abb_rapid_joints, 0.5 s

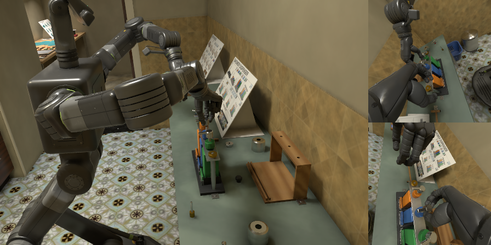R joints 116 40 -106 115 -90 48 -153, 438 -51 1033, 0 0 -100, 63 78 0, 16, tips 15 32 124, 24 63 125, 6 62 124, -10 43 55, -22 42 50. L joints 127 53 -110 123 117 -49 -9, 359 100 1073, 0 0 -100, -29 96 0, 36, tips 15 -21 124, 24 -72 126, 7 -73 125, -10 -40 66, -22 -39 59. Torso joints 286. Base. Camera 315 -964 1470, 5 90 -43, 99 -8 -7
T_ROB_R: MoveAbsJ [115.8,40.2,-106.2,114.7,-90.2,47.8,-153.4], vmax, fine, tool0;
T_ROB_R: g_MoveTo 15.6;
T_ROB_R: Set_thumb [15.3,31.7,123.8];
T_ROB_R: Set_index [24.0,62.5,125.2];
T_ROB_R: Set_middle [6.1,62.0,124.4];
T_ROB_R: Set_ring [-10.2,43.1,55.5];
T_ROB_R: Set_little [-22.2,41.6,50.4];
T_ROB_L: MoveAbsJ [127.3,52.9,-109.9,123.3,116.9,-49.4,-9.1], vmax, fine, tool0;
T_ROB_L: g_MoveTo 36.1;
T_ROB_L: Set_thumb [14.9,-21.3,124.2];
T_ROB_L: Set_index [23.6,-72.0,125.5];
T_ROB_L: Set_middle [6.7,-72.7,124.9];
T_ROB_L: Set_ring [-10.1,-40.4,65.6];
T_ROB_L: Set_little [-21.5,-38.7,59.3];
Set_torso [286.5];
Set_base [0.0,0.0,0.0];

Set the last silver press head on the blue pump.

T_ROB_R: MoveAbsJ [114.8,40.4,-107.3,115.9,-94.3,46.7,-149.5], vmax, fine, tool0;
T_ROB_R: g_MoveTo 0.1;
T_ROB_R: Set_thumb [17.5,49.6,117.8];
T_ROB_R: Set_index [22.0,51.5,121.3];
T_ROB_R: Set_middle [6.0,54.9,121.4];
T_ROB_R: Set_ring [-10.8,42.6,55.8];
T_ROB_R: Set_little [-21.8,41.6,50.3];
T_ROB_L: Set_thumb [15.0,-21.4,124.2];
T_ROB_L: Set_index [24.1,-72.1,125.5];
T_ROB_L: Set_middle [6.7,-72.6,124.9];
T_ROB_L: Set_little [-21.3,-38.7,59.4];
Set_base [0.1,0.0,0.0];
